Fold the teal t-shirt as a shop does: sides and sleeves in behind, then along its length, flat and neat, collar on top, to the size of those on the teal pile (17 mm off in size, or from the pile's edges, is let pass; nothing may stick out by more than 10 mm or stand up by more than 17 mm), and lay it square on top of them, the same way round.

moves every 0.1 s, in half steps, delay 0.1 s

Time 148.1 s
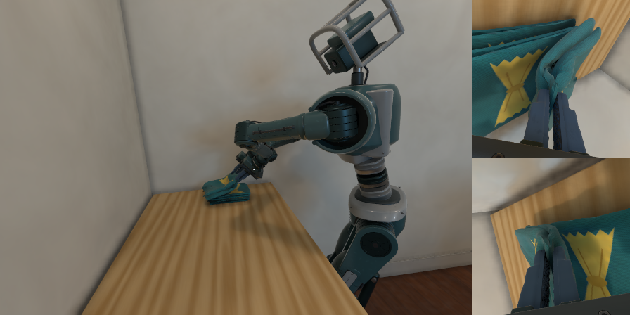C514 R489602577427566517568573508006e600551588 L496601546428563529432427492006e508533468

R519514501499500498500 L520516503
R520514503 L521516504
R520514503501500497500 L520514503
R520514503 L519514501499500498500
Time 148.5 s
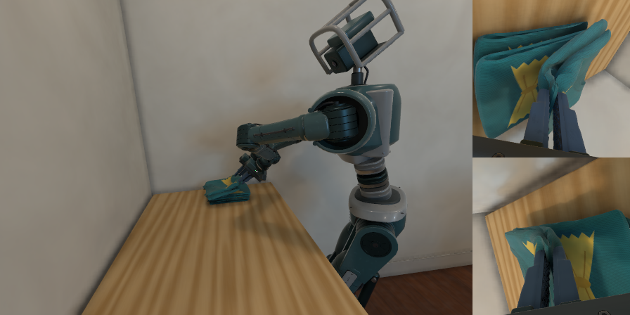C514 R493605577427567517568573508006e603552589 L500605546429564529431428492006e510536470

R518514504 L520514503
R517512502 L518512504
R517510502499500498500 L517510502501500497500
R517510502 L517508502
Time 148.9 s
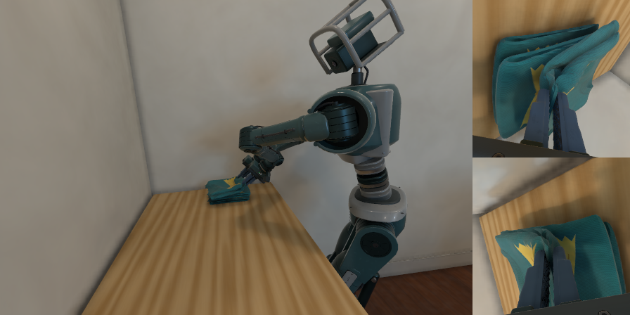C514 R497608578428567517569572508006e607553590 L504608547429565529431428492006e512538472

R517510502501500497500 L517508502
R516508500 L515508503
R514506501 L514506501
R511504503499502498500 L512504500501500497500e503498505
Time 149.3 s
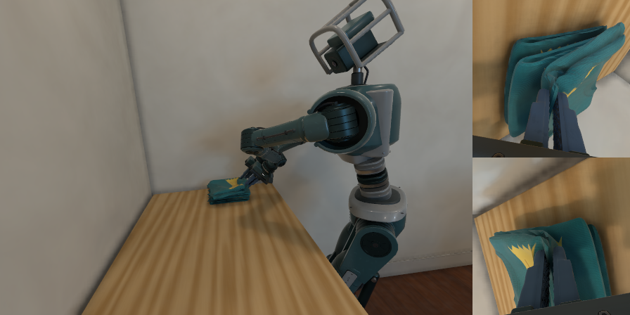C514 R501610578429568517570571509006e609553590 L508609547430565529430429492006e513540473

R505502502 L507504501
hold
L500500500
hold
